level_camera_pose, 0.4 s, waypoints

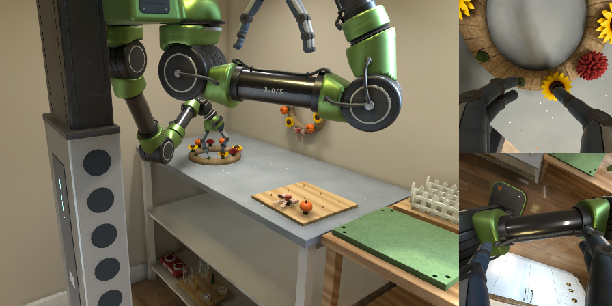R 85 21 806, -1 100 1, 90 1 -44, 126, tips 0 -75 146, 12 74 147, -12 74 147. L -61 503 1686, 3 100 1, 100 -3 1, 52, tips 0 35 145, 12 -33 146, -12 -33 146. Base. Camera 1371, 0 30 96, 100 -1 0
R521505451499600501590501456126t500500500i500500500m500500500 L485626672503600501600497501052t500500500i500500500m500500500 B500500500

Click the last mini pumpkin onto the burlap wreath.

R522505452499600501590501457126 L492615659500600500600500501046t500497501i500502500m500502500
